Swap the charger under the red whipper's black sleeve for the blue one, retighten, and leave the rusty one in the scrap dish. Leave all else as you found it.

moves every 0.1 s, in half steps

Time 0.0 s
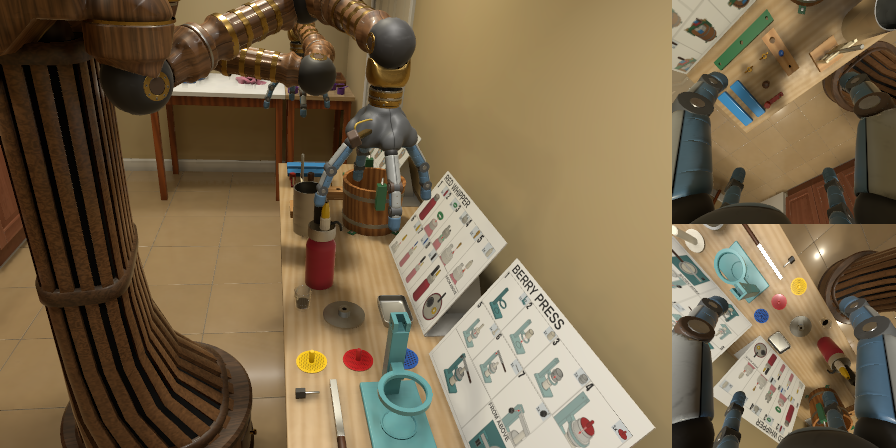C528 R522595467500600500475500597196t500390679i609500679m500609679r391500679e479515561 L471609685500600500525500403195t500610679i610500679m500390679r390500679e487562585

R498500498 L498498498
B497498498
R498498498 B490492491
B479485483
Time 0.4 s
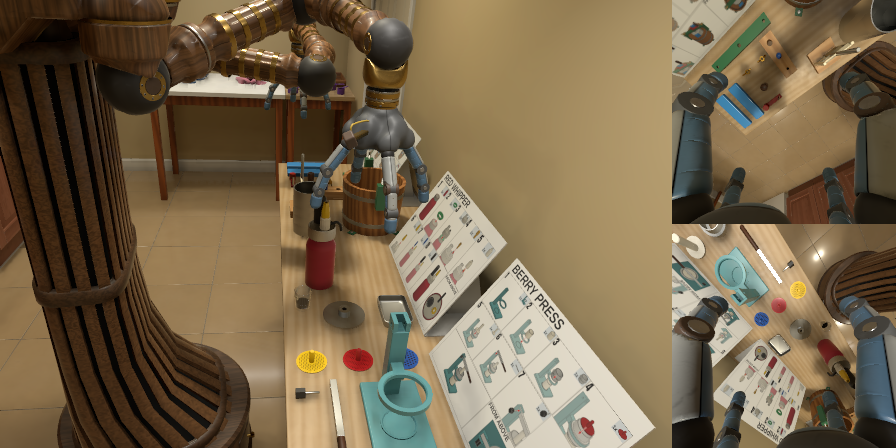C528 R519595463500600499477501597196t500390679i609500679m500609679r391500679e477515558 L472610681500600499523499403195t500610679i610500679m500390679r390500679e486562582

B469478475
B461472468
B456467463
B452465460
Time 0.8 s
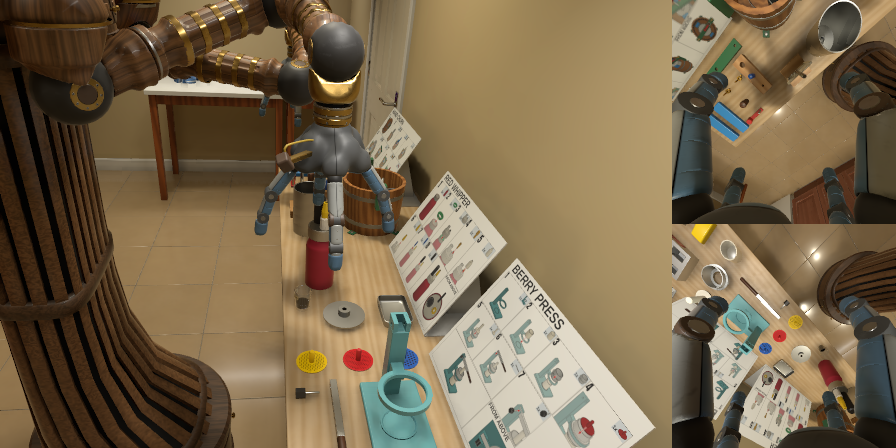C528 R495595429500600500487500599196t500390679i609500679m500609679r391500679e466515532 L471609651500600500513500401195t500610679i610500679m500390679r390500679e477562555

B450465458
B451466459
B454468462
B459471466
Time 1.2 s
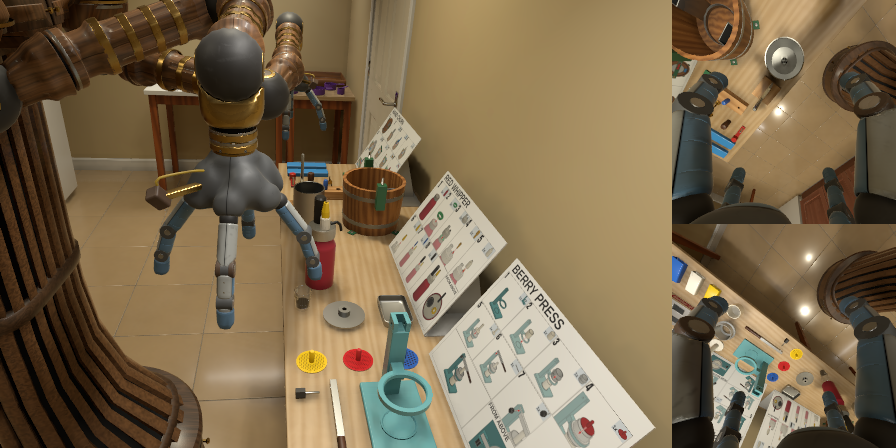C528 R464595396500600500499500600196t500390679i609500679m500609679r391500679e447515501 L467609619500600500501500400195t500610679i610500679m500390679r390500679e461562522

B467476471
B476482479
B486489487
hold
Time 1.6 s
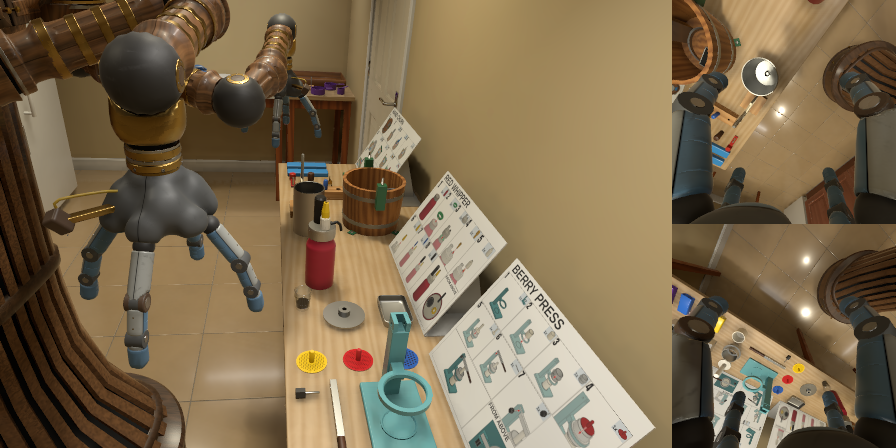C528 R449595382500600501505499600196t500390679i609500679m500609679r391500679e436515485 L464609605500600501495501400195t500610679i610500679m500390679r390500679e451563506

hold
hold
hold
hold
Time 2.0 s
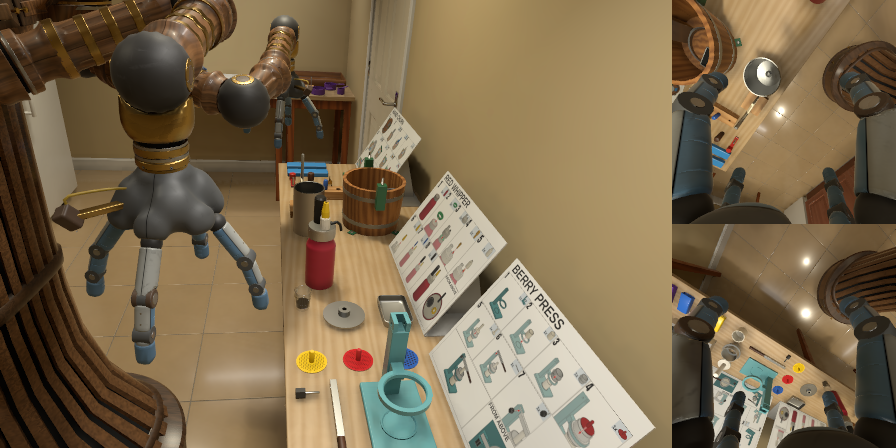C528 R450595383500600500505500600196t500390679i609500679m500609679r391500679e436515485 L465609606500600500495500400195t500610679i610500679m500390679r390500679e451562506

hold
hold
hold
hold
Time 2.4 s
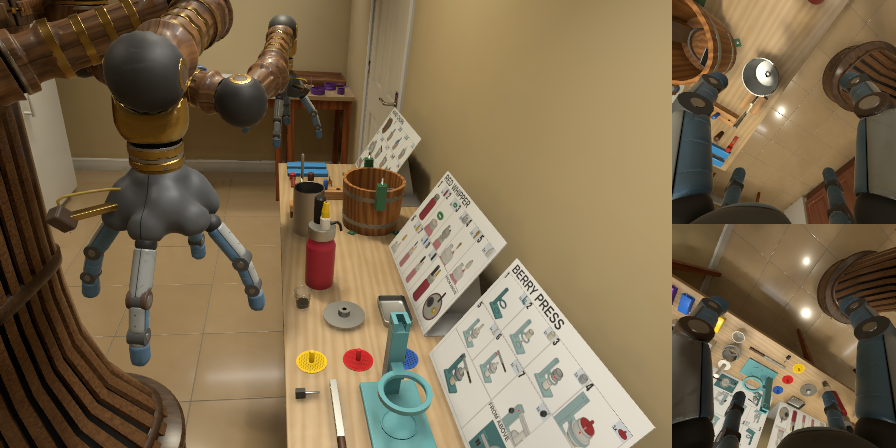C528 R449595382500600500505500600196t500390679i609500679m500609679r391500679e436515485 L464609605500600500495500400195t500610679i610500679m500390679r390500679e451562505

hold
R497498499
R503496486496498495500
R516488459485496489500
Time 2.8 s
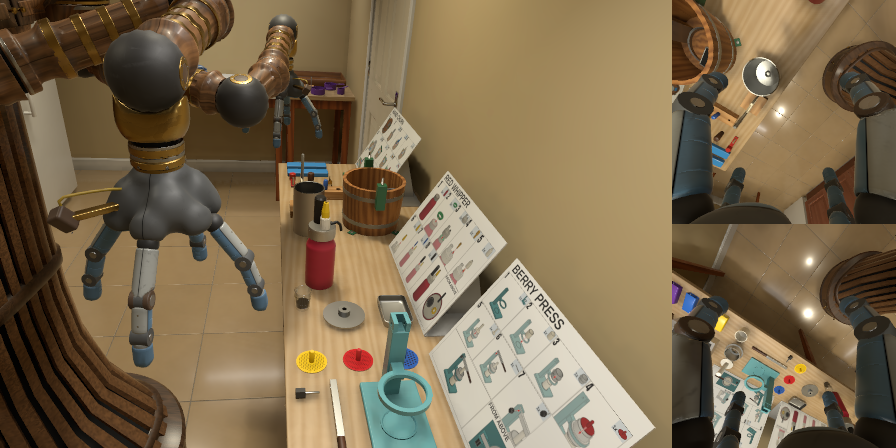C528 R450595381501600499504501600196t500390679i609500679m500609679r391500679e436515485 L465609606500600500495500400195t500610679i610500679m500390679r390500679e451562505

R530478430474494483500e513528495
R543462403461492479500e517542495
R550442383451490474500e519546493
R550422377444490473500e517548493
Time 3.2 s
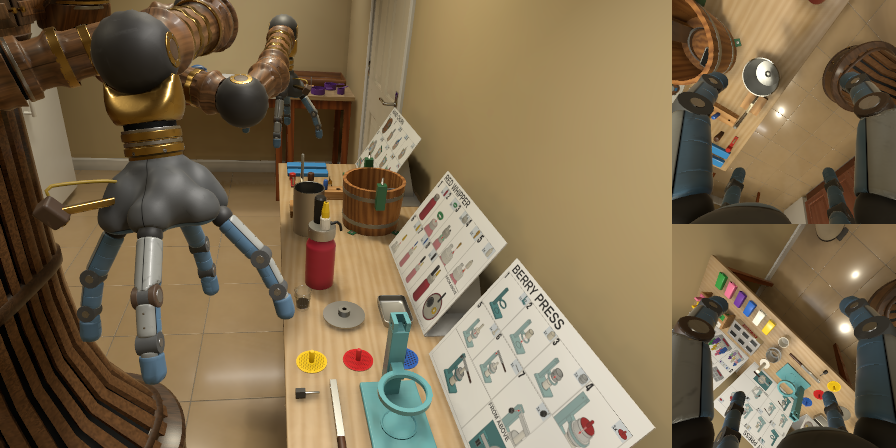C528 R462584357520593468500533595196t500390679i609500679m500609679r391500679e439521483 L465609605500600500495500400195t500610679i610500679m500390679r390500679e451562505

R544404377440490474500e517550493
R535394389440492479500
R525396411446496483500
R515412436455498485500
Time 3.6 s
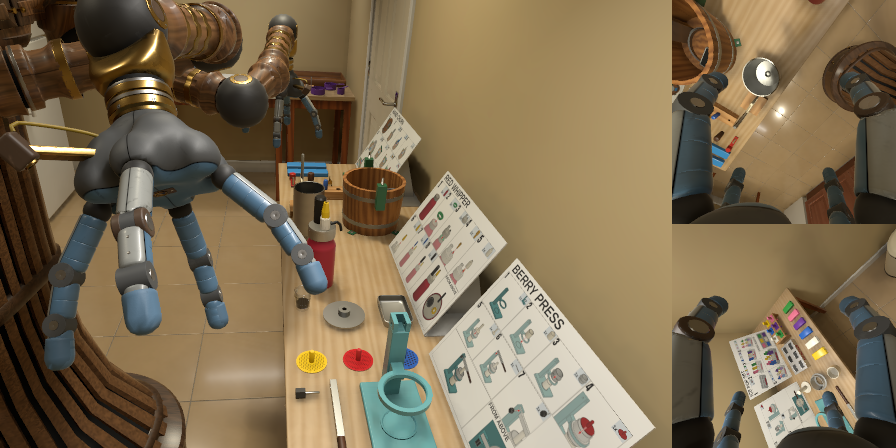C528 R470562333533570436502567574196t500390679i609500679m500609679r391500679e442530480 L465609605500600500495500400195t500610679i610500679m500390679r390500679e451562505

R510436460468498489500
R503466481483500494500
R500488494
hold
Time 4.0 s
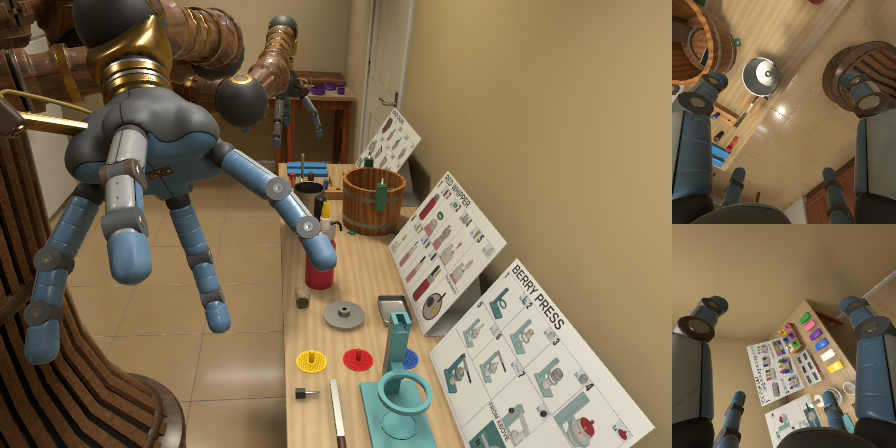C528 R471555329536561430504574567196t500390679i609500679m500610679r391500679e443533480 L465609605500600500495500400195t500610679i610500679m500390679r390500679e451562505

hold
hold
hold
hold
R494498500
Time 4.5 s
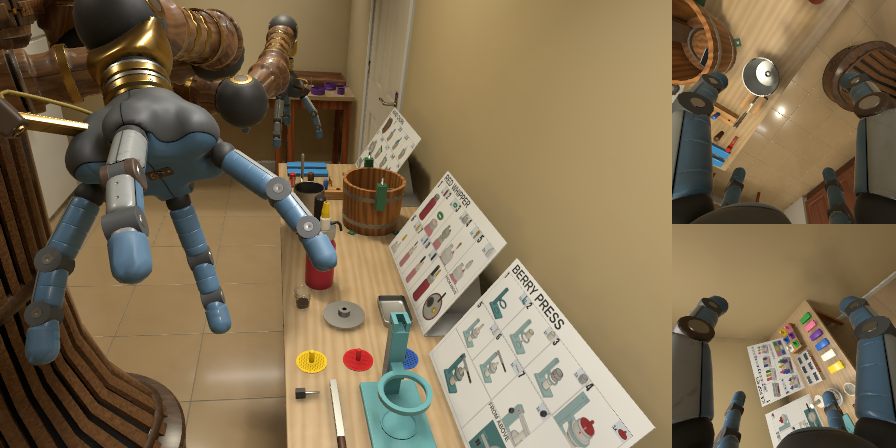C528 R471555329536561429505574567196t500390679i609500679m500610679r391500679e443534480 L465609605500600500495500400195t500610679i610500679m500390679r390500679e451562505

R493498499
hold
hold
hold
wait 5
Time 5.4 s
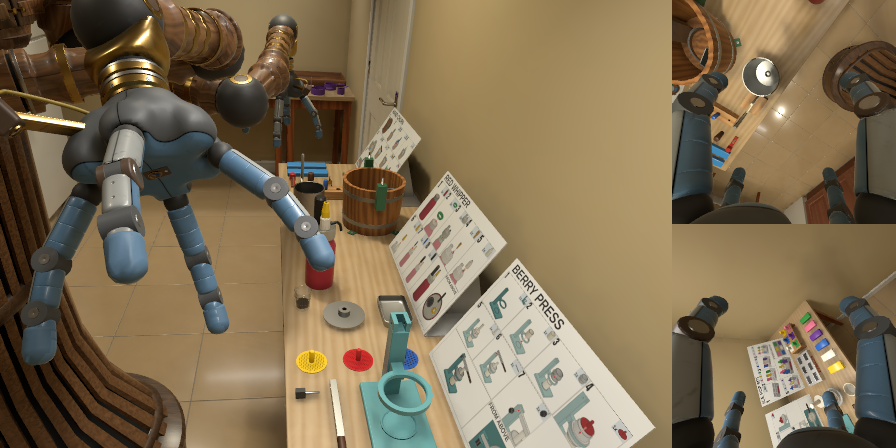C528 R471555329536561429505574567196t500390679i609500679m500610679r391500679e443533480 L465609605500600500495500400195t500610679i610500679m500390679r390500679e451562505

R508500471491502493500t500505500i495500500m500495500r505500500e508514488
R520500442481504486500t500511500i490500500m500490500r510500500e516526474
R528502424477504481500t500511500i489500500m500489500r511500500e524550458
R532502414474504478500t500509500i489500500m500489500r511500500e529576448
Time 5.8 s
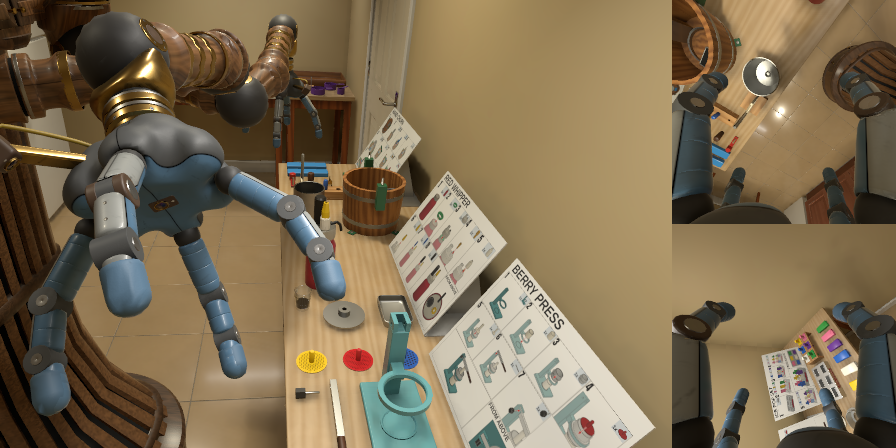C528 R476555316540547421515582556177t500402679i598500679m500598679r402500679e446538475 L465609606500600500495500400195t500610679i610500679m500390679r390500679e451562505

R533502409471506477500t500506500i489500500m500489500r511500500
R532504412473506476500t500505500i489500500m500489500r511500500
R526500421474504478500t500506500i489500500m500489500r511500500
R521500434477504481500t500507500i489500500m500489500r511500500
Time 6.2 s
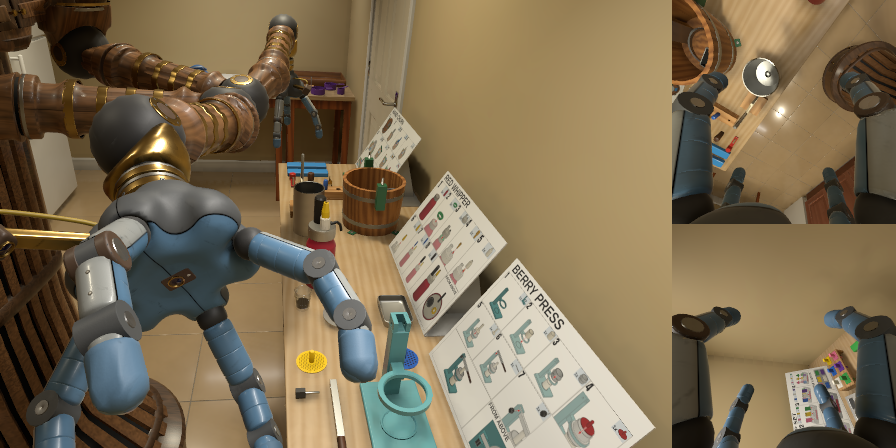C528 R484555297542525413530587539155t500410679i584500679m500584679r416500679e451558461 L465609605500600500495500400195t500610679i610500679m500390679r390500679e451563506

R511500463487502488500t500508500i496500500m500496500r504500500
R500500489494500496500t500508500i496500500m500496500r504500500
Rt500508500i497500500m500497500r503500500
Rt500501500i493500500m500493500r507500500
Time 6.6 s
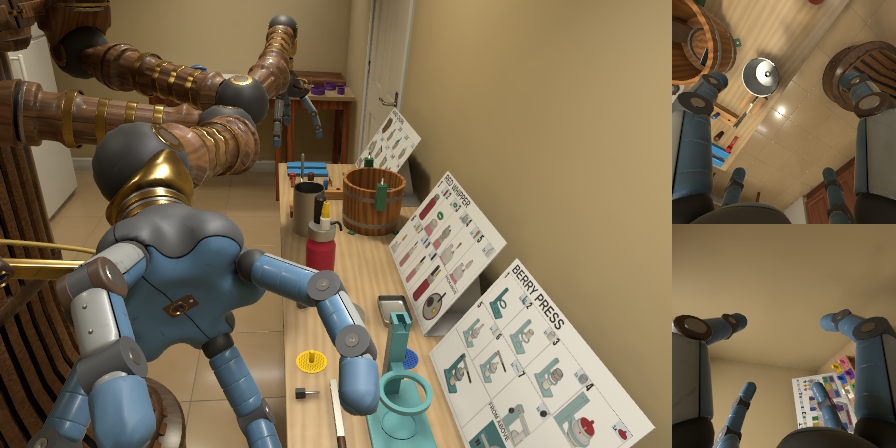C528 R485555294542520411533587536139t500420679i579500679m500579679r421500679e452565457 L464609605500600500495500400195t500610679i610500679m500390679r390500679e451563505

Rt500510500i477500498m500477498r523500498
Rt500502500i500500499m500500499r500500499
Rt500501500i506500500m500506500r494500500e498508501
Re496536489
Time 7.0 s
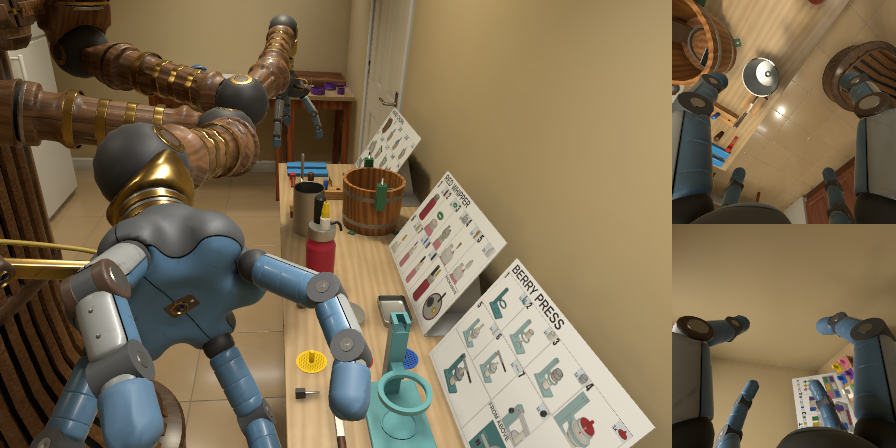C528 R485555294542520411533587536132t500423679i575500679m500575679r425500679e452566457 L465609605500600500495500400195t500610679i610500679m500390679r390500679e451562505

Re492564480
Re490572474
Ri501500500m500501500r499500500e487570473
Re486568469
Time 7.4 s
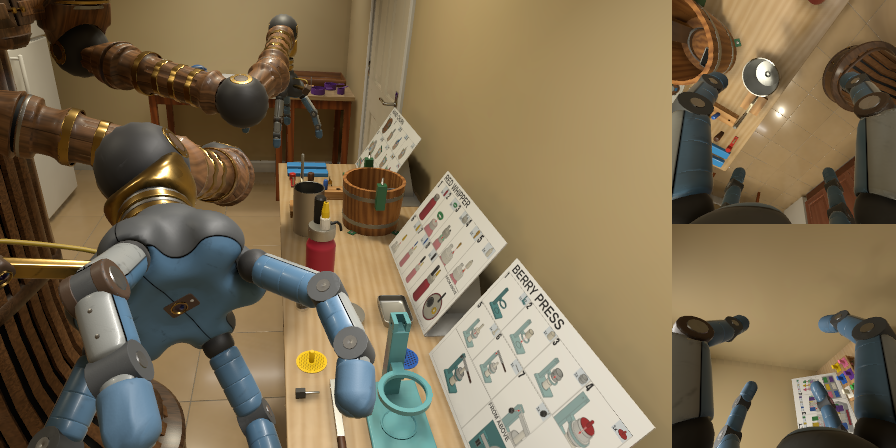C528 R485555294542520411533587536135t500423679i577500679m500577679r423500679e450580452 L465609605500600500495500400195t500610679i610500679m500390679r390500679e451562505

Re483570468
Re481568464
Re478566461
Re476566460
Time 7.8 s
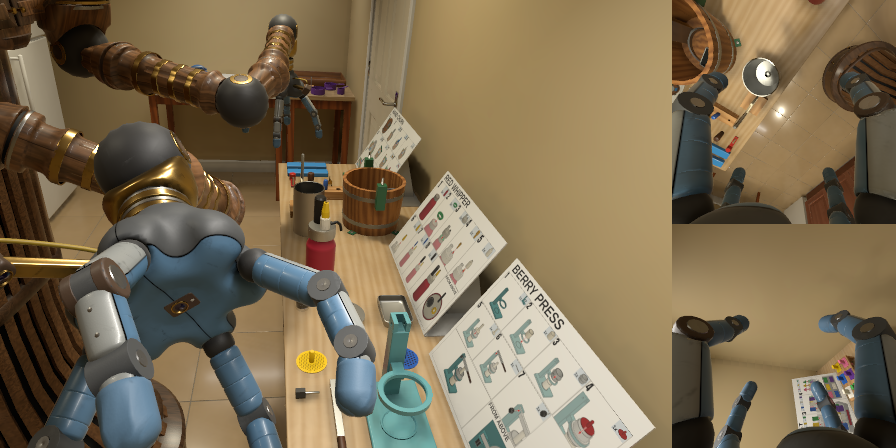C528 R485555294541520411533587536135t500423679i577500679m500577679r423500679e446595444 L465609605500600500495500400195t500610679i610500679m500390679r390500679e451562505

Re475560458
Re474556457
Re473552455
Re473550453
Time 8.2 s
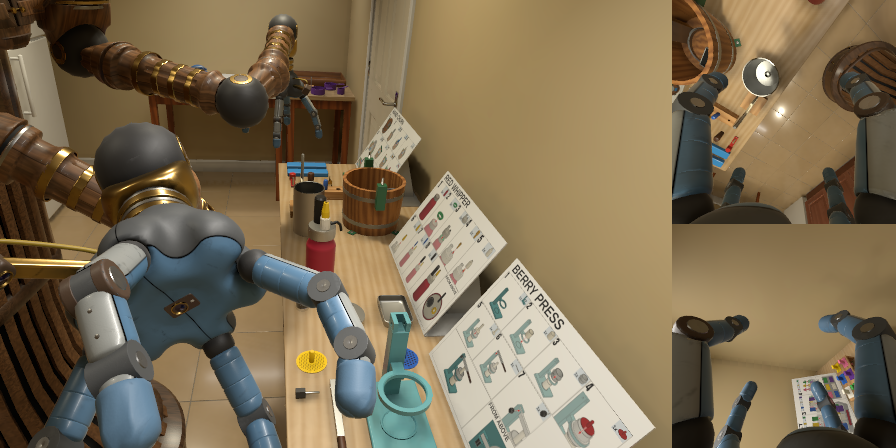C528 R485555294541520411533587536135t500423679i577500679m500577679r423500679e440607434 L465609605500600500495500400195t500610679i610500679m500390679r390500679e451562505

Re470546452
Re470542452
Re470540452
Re470536452
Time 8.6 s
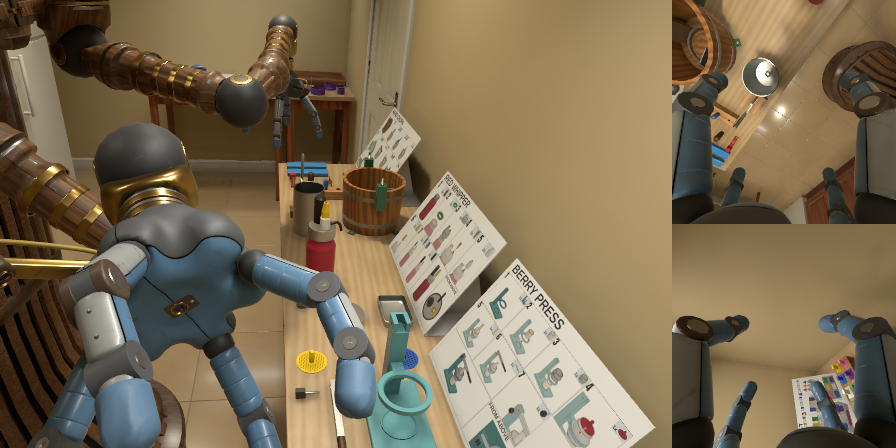C528 R485555294541520411533587536135t500423679i577500679m500577679r423500679e434616423 L465609605500600500495500400195t500610679i610500679m500390679r390500679e451562505

Re468532452
Re468528452
Re470526452
Re471524454
